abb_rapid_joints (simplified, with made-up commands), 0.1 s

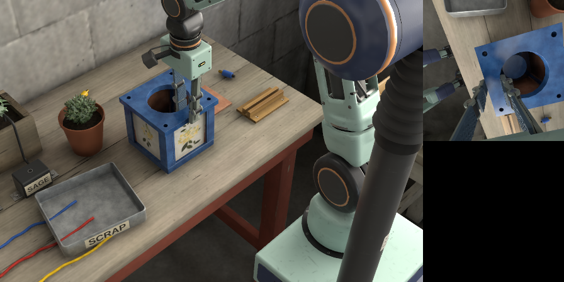R joints 8 15 9 112 -4 52 -86, 459 0 154, 1 -1 -100, 100 -1 1, 30. Torso joints 364. Base. Camera -294 657 1025, 51 -50 -70, -69 -72 0
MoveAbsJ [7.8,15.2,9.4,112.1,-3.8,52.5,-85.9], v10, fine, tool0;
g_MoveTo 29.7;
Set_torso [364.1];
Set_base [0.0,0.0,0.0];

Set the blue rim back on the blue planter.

MoveAbsJ [7.8,15.1,9.4,112.8,-3.9,51.3,-85.9], v30, fine, tool0;
g_MoveTo 0.4;
Set_base [-0.2,0.0,0.0];
